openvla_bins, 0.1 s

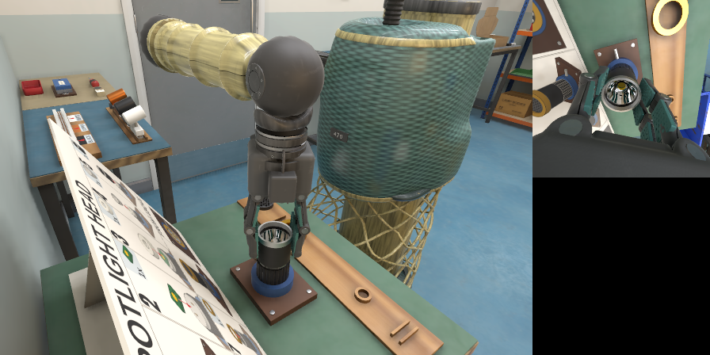R 12 88 477, -4 87 50, 100 0 7, 49. Camera 420, 3 -86 -51

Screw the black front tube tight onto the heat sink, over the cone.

128 128 128 125 156 144 89
